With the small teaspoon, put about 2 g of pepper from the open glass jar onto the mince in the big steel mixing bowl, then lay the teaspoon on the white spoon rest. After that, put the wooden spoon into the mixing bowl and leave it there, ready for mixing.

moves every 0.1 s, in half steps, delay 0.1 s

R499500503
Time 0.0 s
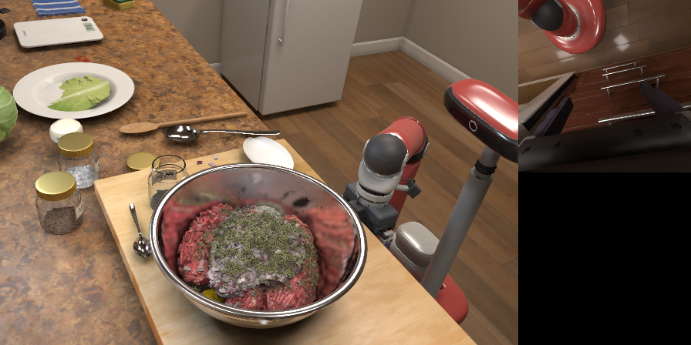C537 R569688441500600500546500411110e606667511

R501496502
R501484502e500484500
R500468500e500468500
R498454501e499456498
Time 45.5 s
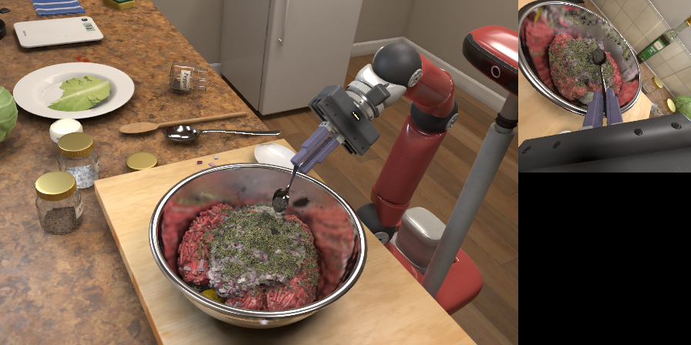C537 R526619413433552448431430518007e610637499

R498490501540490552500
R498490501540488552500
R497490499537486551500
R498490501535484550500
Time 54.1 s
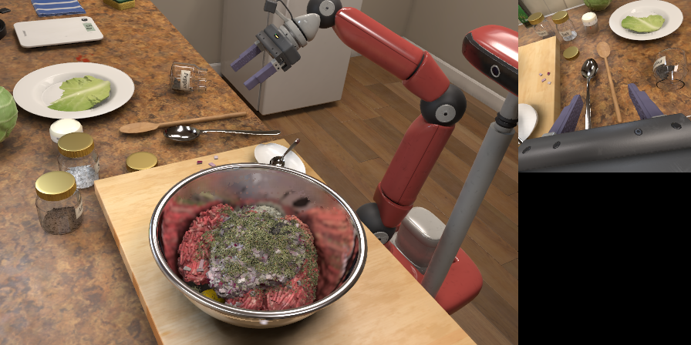C537 R500632512426562474465497594076e617638508

R449508574511532491500
R452508575511532491506
R453508573511532491500
R456508569511530491503
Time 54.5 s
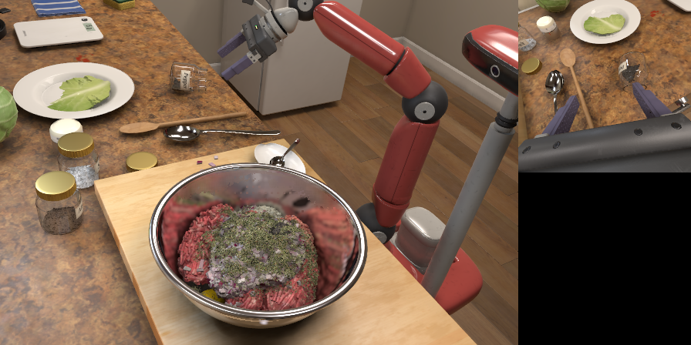C537 R491633525426567493484492598088e605636507

R466506552508522494500
R478504535507516497500
R493500518504508498500
hold
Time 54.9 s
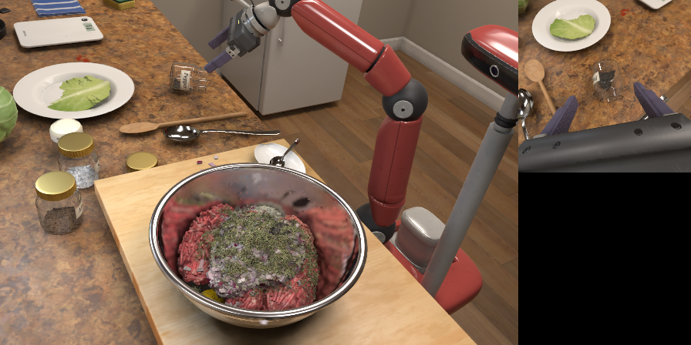C537 R482635538431571512503485599092e595636507

hold
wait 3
R502500499
hold
hold
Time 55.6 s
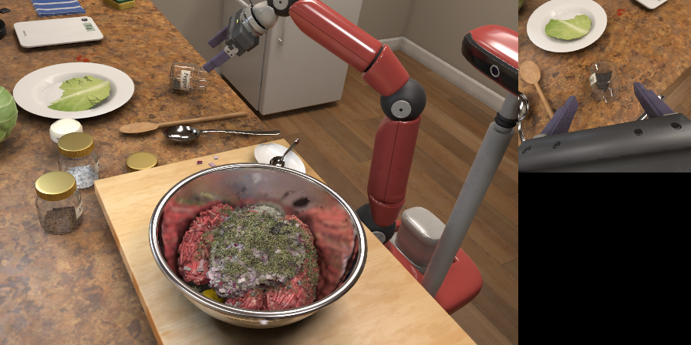C537 R482635539431571513504485599092e595636507

hold
R494508502
R486520504
R476536506
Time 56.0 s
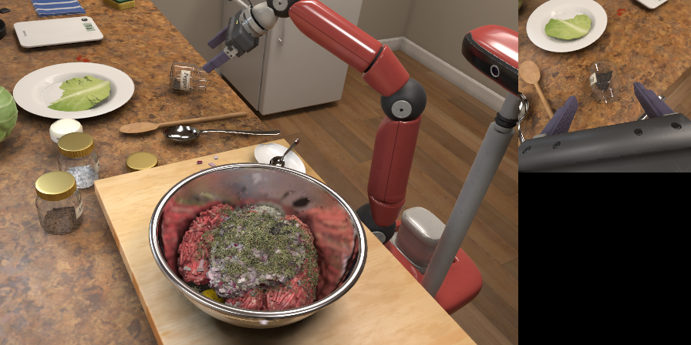C537 R481636539431571513504485599092e595636507

R470544506
R470542506
R474536505
R478530505
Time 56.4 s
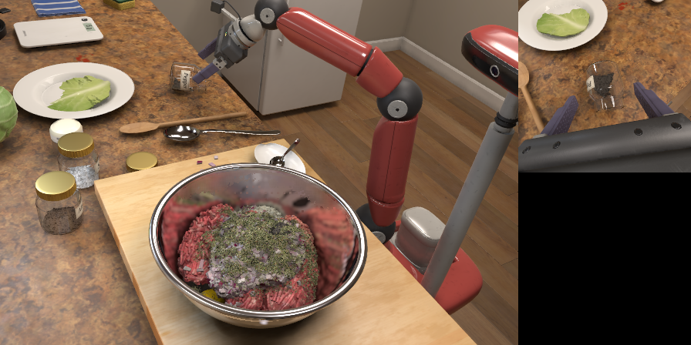C537 R475645540431571513504485599092e593636507

R478526505
R478526505
R478526505
R482522503
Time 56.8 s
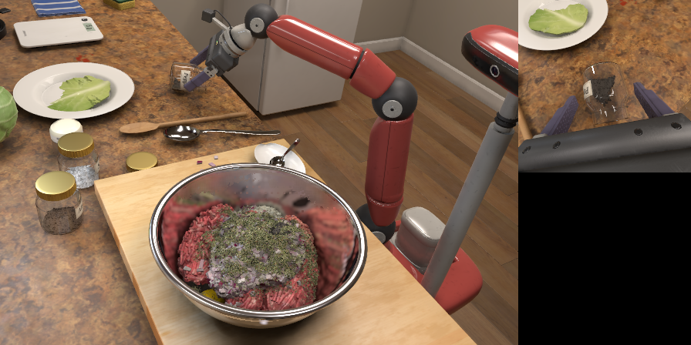C537 R471651541431571513504485599092e590636507

R486518504
R492510501
hold
hold
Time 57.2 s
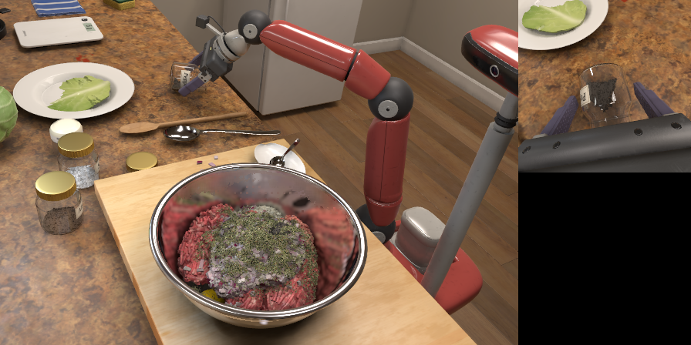C537 R468654541431571513504485599092e588636507

R503498501500500500468
hold
hold
hold
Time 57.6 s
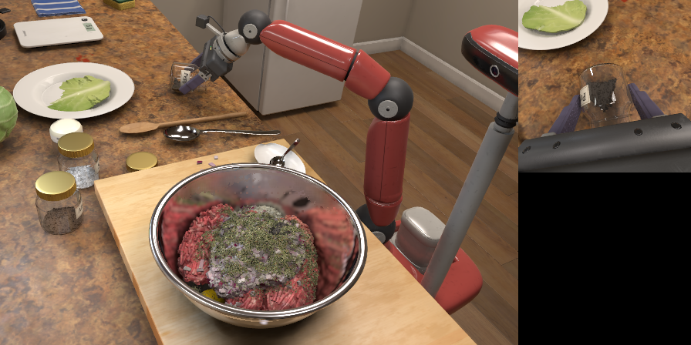C537 R468654541431571513504485599071e588636507

hold
hold
hold
hold
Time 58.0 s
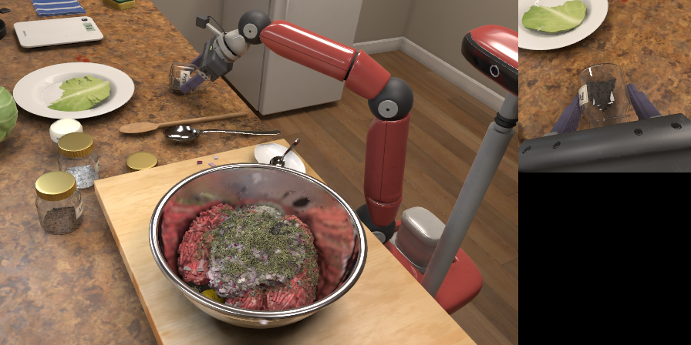C537 R468654541431571513504485599071e588636507

R502486499502498499500
R502476499502494495500
R504470498509484481500
R507474497515472470500
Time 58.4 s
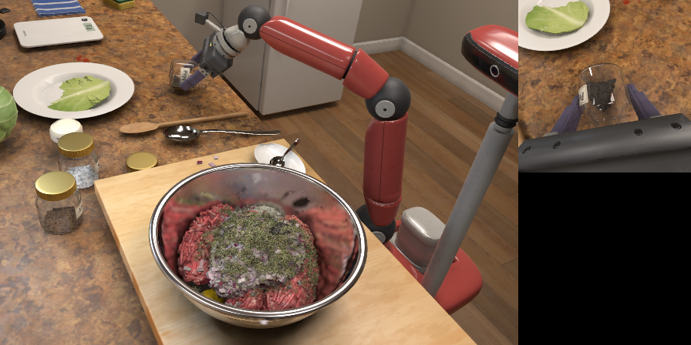C537 R468651541433573512500484599071e586637508

R508478488522462469500
R507480480524456475500
R505482465524452485500
R504486459524450494500
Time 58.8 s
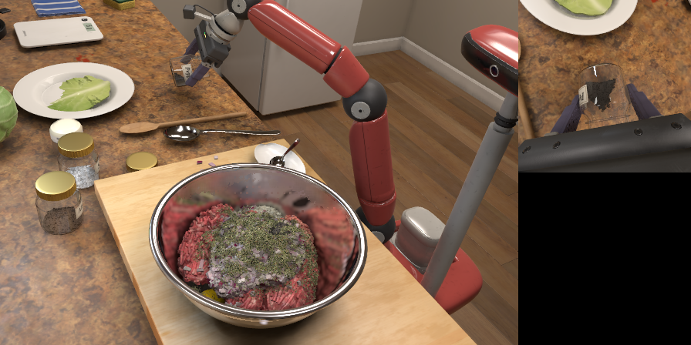C537 R469647538446584508469471591071e574639509

R504486455523448499500
R504486453523448499500
R502488449523448499500
R503488446522448501500
